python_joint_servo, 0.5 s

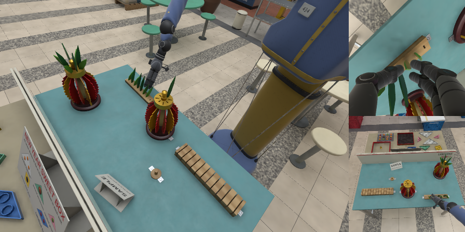R joints 81 64 -120 105 -20 -18 56, 754 -396 80, 48 23 -85, 34 84 42, 12, tips 0 -18 177, 15 16 178, -15 16 178. Torso joints 899. Base. Camera 1063 436 813, -37 -54 -76, -90 43 13
arm.servo_j([1.413, 1.112, -2.103, 1.835, -0.357, -0.316, 0.970])
arm.gripper.move(0.012)
arm.move_thumb(0.000, -0.018, 0.177)
arm.move_index(0.015, 0.016, 0.178)
arm.move_middle(-0.015, 0.016, 0.178)
torso.move(0.899)
base.move(0.000, 0.000, 0.000)

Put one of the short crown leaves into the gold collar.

arm.servo_j([1.411, 1.112, -2.102, 1.834, -0.355, -0.317, 0.969])
arm.gripper.move(0.001)
arm.move_thumb(0.000, -0.013, 0.177)
arm.move_index(0.015, 0.012, 0.178)
arm.move_middle(-0.015, 0.009, 0.178)
